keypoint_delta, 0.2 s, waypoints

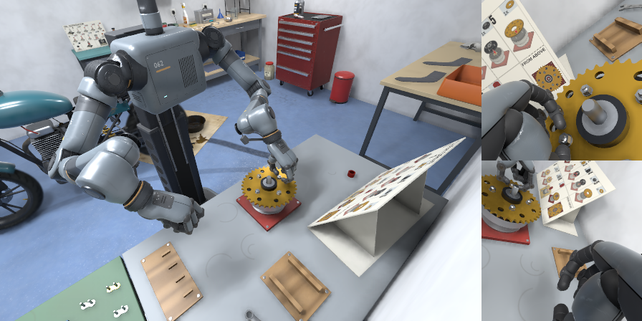R -170 478 313, 0 100 0, 100 0 0, 7, tips 17 30 108, 25 63 109, 6 44 74, -13 40 67. L 107 568 551, -1 100 0, -69 0 72, 9, tips 17 -28 108, 25 -64 109, 6 -44 74, -13 -40 66. Base. Camera 668, -4 66 75, 100 6 0

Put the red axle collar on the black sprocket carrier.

R500500500496500500505500500t500500500i500500500m500500500r500500500 L500495500503500497497500504t500500500i500500500m500500500r500500500 B500500500
